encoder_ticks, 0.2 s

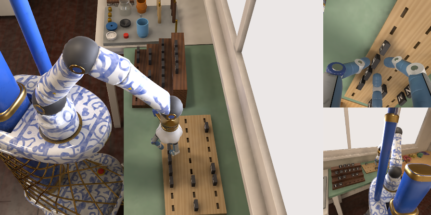R joints 8 27 20 115 -13 41 -2, 465 63 106, -1 1 -100, 93 37 -1, 30, tips 0 -23 147, 20 11 147, -19 11 146. Torso joints 519. Base. Camera 638 -535 1218, -19 55 -81, 94 33 1
2144,2360,2279,3354,1897,2511,2027,30,0,-23,147,20,11,147,-19,11,146,519,0,0,2048

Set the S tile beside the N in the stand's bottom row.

2193,2396,2266,3306,1890,2518,1962,30,0,-23,147,19,11,147,-20,11,147,518,0,0,2048
